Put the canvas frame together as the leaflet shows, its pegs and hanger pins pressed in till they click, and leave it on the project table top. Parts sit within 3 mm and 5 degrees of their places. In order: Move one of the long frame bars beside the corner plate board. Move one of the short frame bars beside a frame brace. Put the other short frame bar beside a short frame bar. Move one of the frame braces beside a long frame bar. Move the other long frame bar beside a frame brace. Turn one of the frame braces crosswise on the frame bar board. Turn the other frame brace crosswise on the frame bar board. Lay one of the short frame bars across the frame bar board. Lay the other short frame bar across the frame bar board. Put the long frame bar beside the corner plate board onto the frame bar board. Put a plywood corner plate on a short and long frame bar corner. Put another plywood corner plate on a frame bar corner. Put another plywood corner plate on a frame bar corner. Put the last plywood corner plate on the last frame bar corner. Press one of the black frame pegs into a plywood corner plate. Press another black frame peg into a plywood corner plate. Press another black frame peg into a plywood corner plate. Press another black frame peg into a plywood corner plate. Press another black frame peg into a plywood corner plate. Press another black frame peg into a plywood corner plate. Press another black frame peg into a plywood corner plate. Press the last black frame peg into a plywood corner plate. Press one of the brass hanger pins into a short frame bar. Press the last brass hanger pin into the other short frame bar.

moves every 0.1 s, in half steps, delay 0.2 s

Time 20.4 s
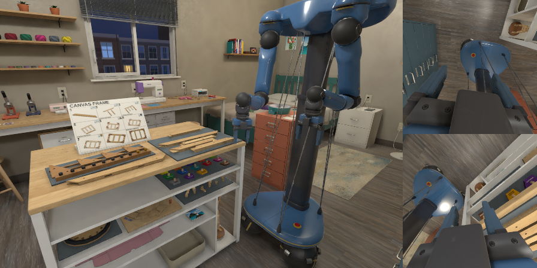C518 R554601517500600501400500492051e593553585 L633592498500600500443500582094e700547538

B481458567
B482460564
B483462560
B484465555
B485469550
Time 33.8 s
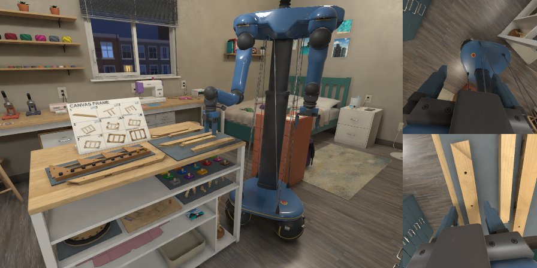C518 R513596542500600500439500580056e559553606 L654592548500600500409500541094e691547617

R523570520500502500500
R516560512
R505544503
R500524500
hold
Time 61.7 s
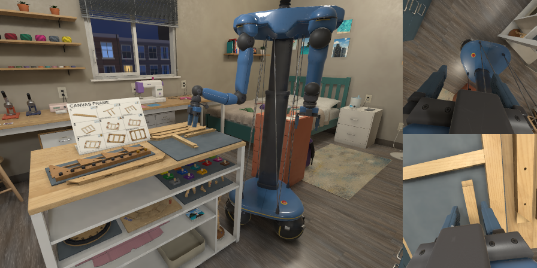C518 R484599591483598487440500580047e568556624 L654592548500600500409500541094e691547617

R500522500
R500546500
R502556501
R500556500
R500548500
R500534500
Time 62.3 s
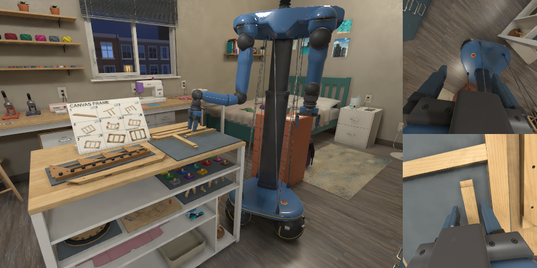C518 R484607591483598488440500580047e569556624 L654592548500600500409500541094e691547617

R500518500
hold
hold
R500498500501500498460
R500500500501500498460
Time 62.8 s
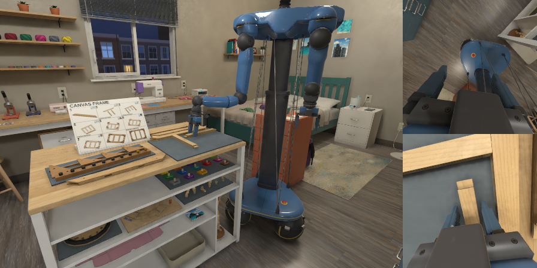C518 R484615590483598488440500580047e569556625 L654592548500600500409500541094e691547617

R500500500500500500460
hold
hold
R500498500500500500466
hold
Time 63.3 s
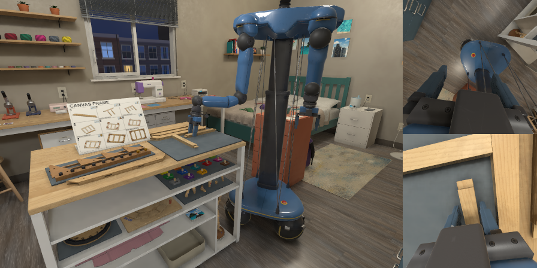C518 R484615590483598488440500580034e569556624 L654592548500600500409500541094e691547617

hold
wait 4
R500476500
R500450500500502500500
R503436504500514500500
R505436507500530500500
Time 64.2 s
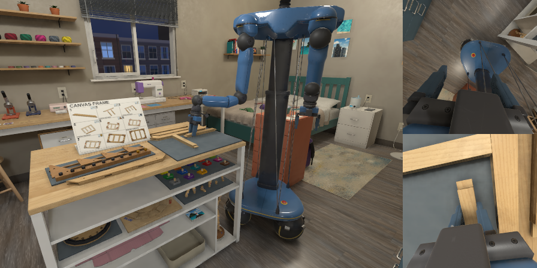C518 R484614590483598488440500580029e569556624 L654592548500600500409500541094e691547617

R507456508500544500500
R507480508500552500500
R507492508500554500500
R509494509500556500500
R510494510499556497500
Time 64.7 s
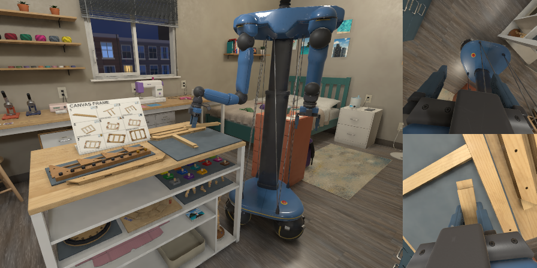C518 R485600592480598493469500595029e570557625 L654592548500600500409500541094e691547617

R509494512499556497500
R508494511500556500500
R509494509500556500500
R510494510500556500500
R510494510500556500500
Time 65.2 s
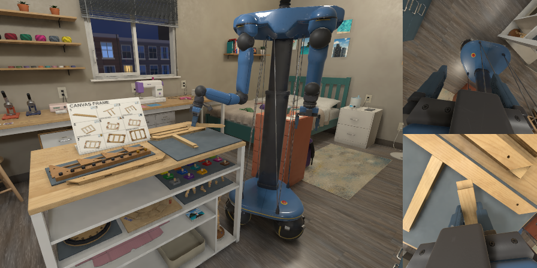C518 R488598595480598504522500598029e571557625 L654592548500600500409500541094e691547617

R511492509501558498500
R511492509501556498500
R509494508500546500500
R506496506500534500500
R504498505500520500500
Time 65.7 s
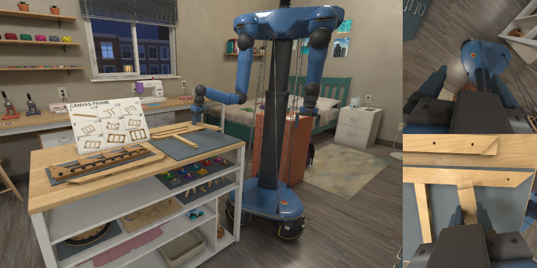C518 R491597598485598514569500572029e569556624 L654592548500600500409500541094e691547617

hold
hold
hold
R505520491
R511542485
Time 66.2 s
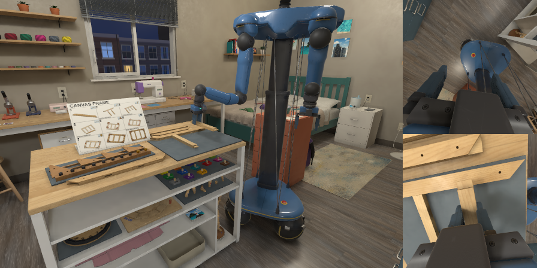C518 R492596599488598517580500560029e569556623 L654592548500600500409500541094e691547617

R513558480
R514564478
R510556487
R506542494
R503528499
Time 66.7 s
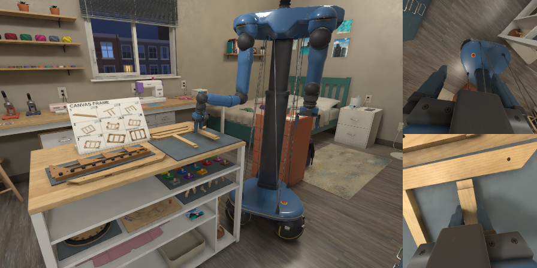C518 R494610594488598517580500560029e571556624 L654592548500600500409500541094e691547617

R502518501
hold
hold
R498504503
R495504509
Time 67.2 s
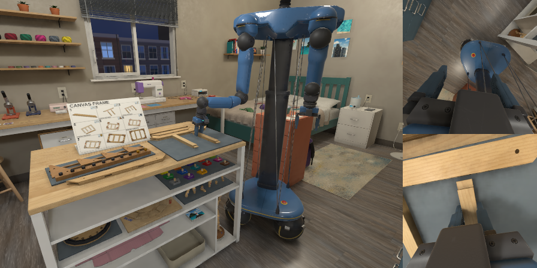C518 R495615594488598517580500560029e571556624 L654592548500600500409500541094e691547617

R491504511
R491504511
R491504511
R490504513
R489504515
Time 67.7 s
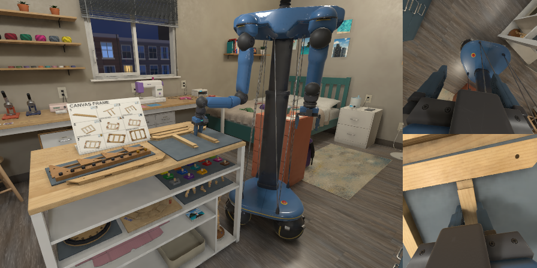C518 R493615596488598517580500560029e571556624 L654592548500600500409500541094e691547617

R489504515
R492504509
hold
R498504503
hold
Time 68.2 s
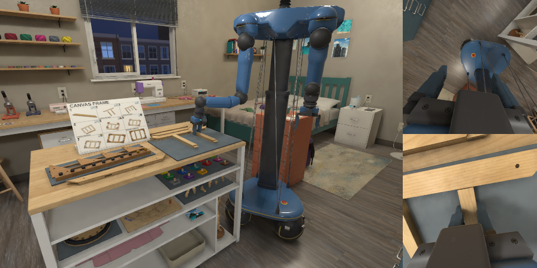C518 R492615598488598517580500560029e570556624 L654592548500600500409500541094e691547617

R500500500
hold
hold
hold
R500500500
hold
hold
hold
R500500500500500500515
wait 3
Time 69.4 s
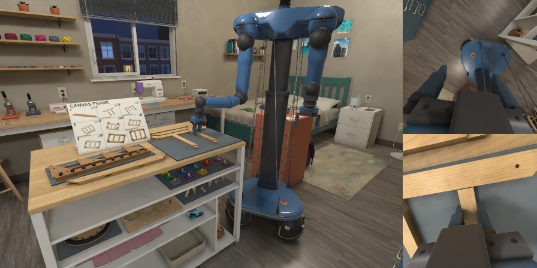C518 R492615598488598517580500560029e570556624 L654592548500600500409500541094e691547617

hold
hold
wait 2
R499478502
R496458503500498500500
R485442506500492500500
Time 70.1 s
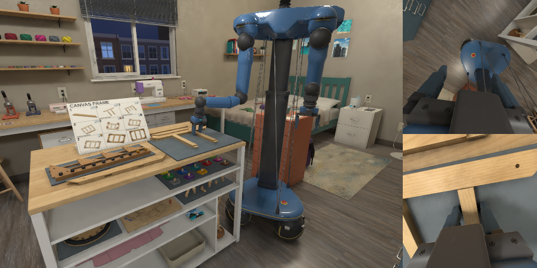C518 R492615598488598517580500560044e570556624 L654592548500600500409500541094e691547617

R471438507500480500511
R440456512500460500500
R413482520500442500500
R396494522500432500500
R391498524500428500500
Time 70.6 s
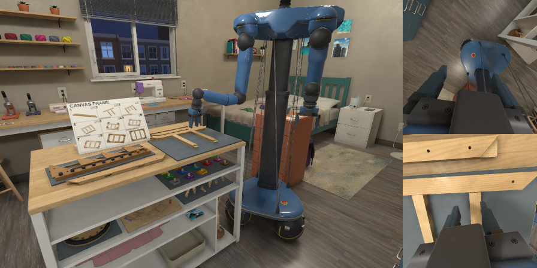C518 R487602599485598515572500569044e566556623 L654592548500600500409500541094e691547617

R388498524500426500500
R391498524502426501500
R392498522501426503500
R393498523499426502500
R395498524500428500500
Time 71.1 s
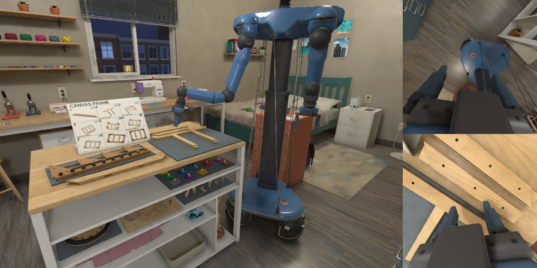C518 R454601607480598502508500600055e544551621 L654592548500600500409500541094e691547617

R401500520500432500500
R425498515500446500500
R450498511501464503500
R476498505501482503500
R496498500
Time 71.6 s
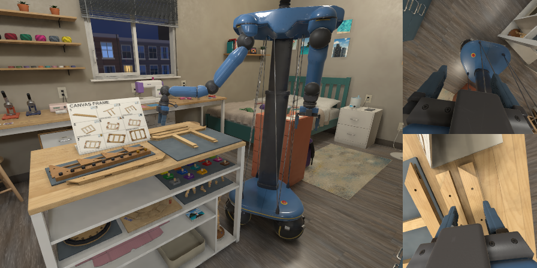C518 R428601613483598489447501585055e517537623 L654592548500600500409500541094e691547617

R501498498500500500500
hold
hold
R500524500
R500546500
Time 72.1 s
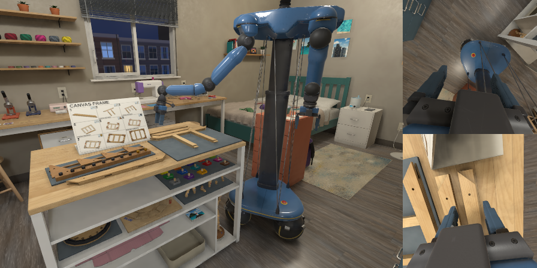C518 R425601614483598488441500580055e514533624 L654592548500600500409500541094e691547617

R500556500
R497556501
R498548499
R500534500
R502516501
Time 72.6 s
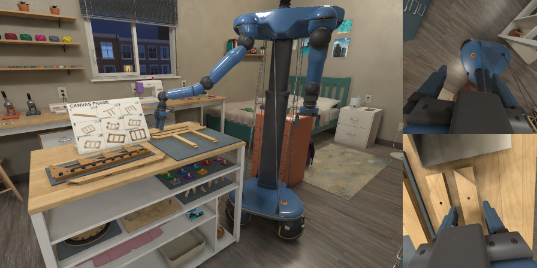C518 R424611614484598488441500580055e510530624 L654592548500600500409500541094e691547617

R502504501
R500500500
R500498500500500500460
R500498500500500500460
R500500500500500500460
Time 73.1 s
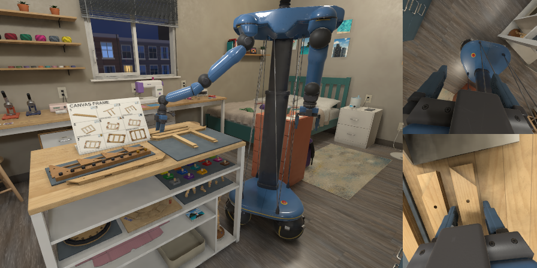C518 R424617614483598488441500580055e507527624 L654592548500600500409500541094e691547617

hold
R500500500500500500460
R500498500500500500490
R500498500500500500490
R500500500500500500490
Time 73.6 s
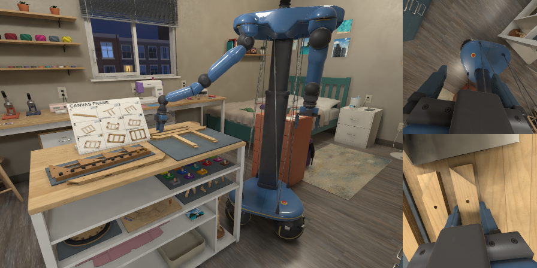C518 R424617614483598488441500580039e507527624 L654592548500600500409500541094e691547617

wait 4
R500474500
R500448500
R511434497
R528430491501496498500
R562448480502492497500
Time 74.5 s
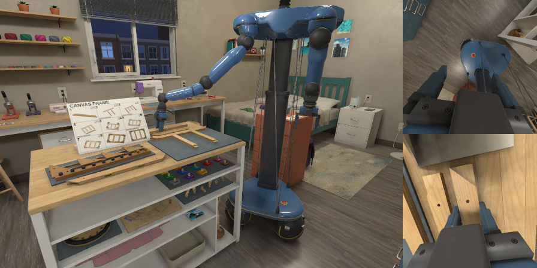C518 R424612614483598488441500580039e511531624 L654592548500600500409500541094e691547617

R592472467502490497500
R614488461503488495500
R622490458503486495500
R625492457505484496500
R625494457506484494500
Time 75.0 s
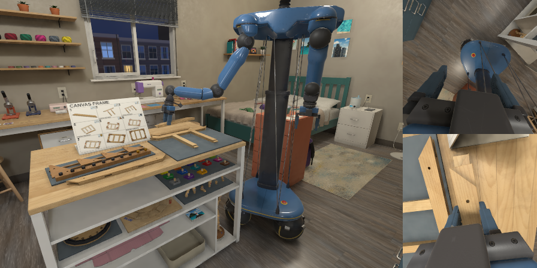C518 R443600607486598488435500576039e531545622 L654592548500600500409500541094e691547617

R625494457504486493500
R625494457504486493500
R625494457503486495500
R625494457505484496500
R625494457506484494500
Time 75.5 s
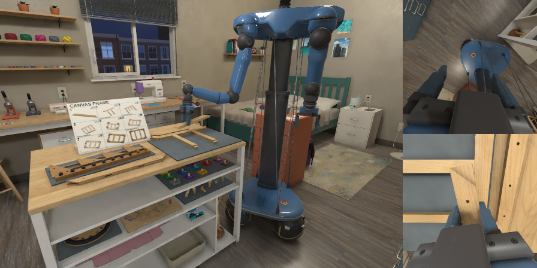C518 R474598596491599491426500568039e558555622 L654592548500600500409500541094e691547617

R624494459506486494500
R625492457503486495500
R625492457503486495500
R624494459505484496500
R622494458505484496500
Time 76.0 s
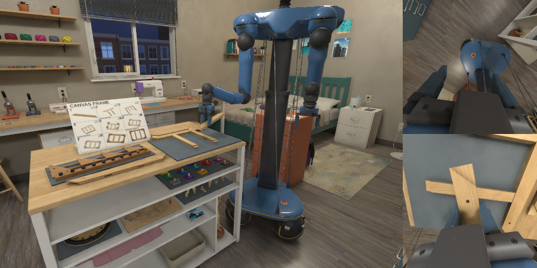C518 R511595583496600494417499556039e578556629 L654592547500600500409500541094e691547617

R619494459506486494500
R613494462506486494500
R588496469502490497500
R559498480502494497500
R529500489
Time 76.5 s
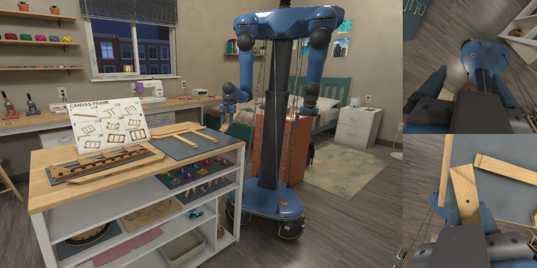C518 R540593573498600499411499545039e582555640 L654592548500600500409500541094e691547617

hold
R501500498
hold
hold
B502503497
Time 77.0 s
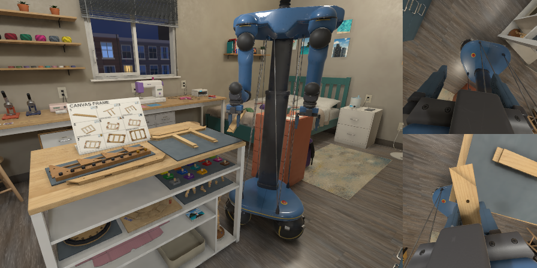C518 R551593569500600500409500542039e580555641 L654592548500600500409500541094e691547617

B505508491
B509514484
B513520479
B516526473
B520531468
B523535462
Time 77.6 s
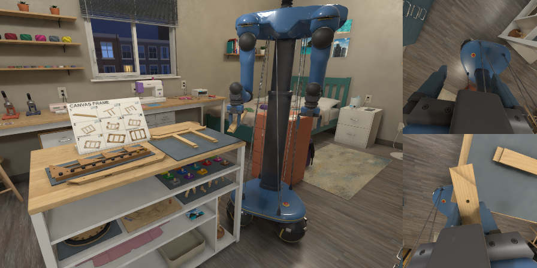C518 R552593568500600500411500546039e584555637 L654592542500600500411500545094e694547609

B526539457
B529543453
B532546449
B534549445
B536552442
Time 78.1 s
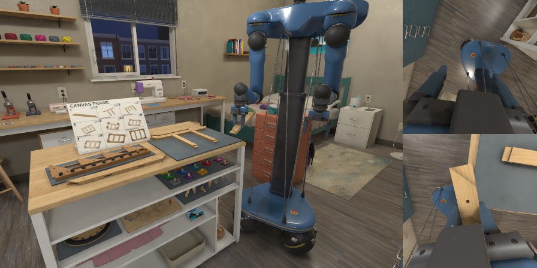C518 R557593559500600500419500559039e599555623 L654592518500600500419500558094e704547578

B538555439
B539556437
B540557436
B540558436
B541558436
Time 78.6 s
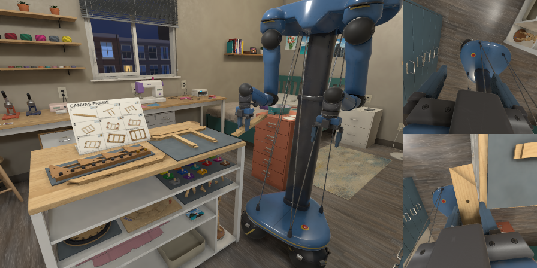C518 R562593546500600500434500575039e617555599 L646592484500600500434500575094e709547532

B540558436
B539557437
B538555438
B537553441
B535551444
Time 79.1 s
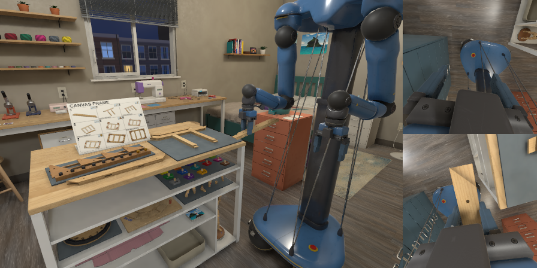C518 R563593532500600500453500588039e630555568 L632592452500600500452500588094e702547481

B533548447
B530544450
B527541455
B524537460
B521532465
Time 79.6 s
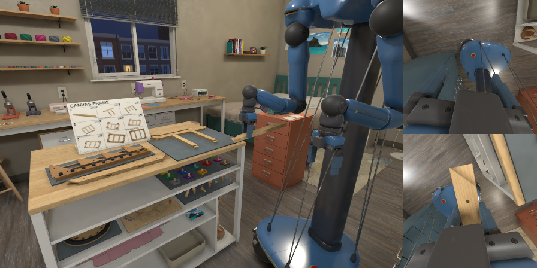C518 R561593518500600500473500596039e634555541 L611593426500600500473500596094e686547439

B518527470
R501500503 B514522476
B510516482
B507510489
B503505495
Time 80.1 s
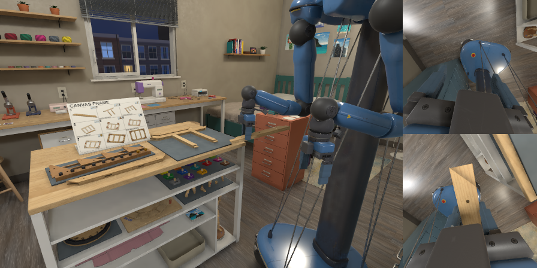C518 R558593510500600500487500599039e634555523 L594593412500600500486500599094e672547416

B502502499
B505500500
B511500500
B517500500
B523500500
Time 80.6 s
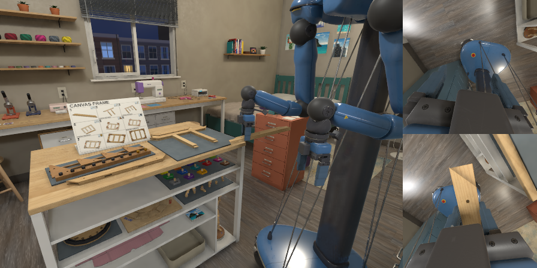C518 R557593509500600500490500599039e633555521 L591592409500600500489500599094e669547413

B527500500
B531500500
B534500500
B537500500
B539500500
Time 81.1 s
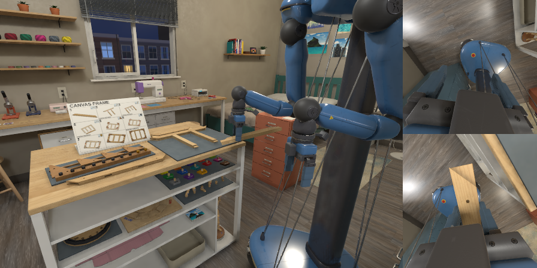C518 R543593507500600500490500599039e620555519 L577592408500600500489500599094e656547411

B542500500
B543500500
B544500500
B544500500
B544500500
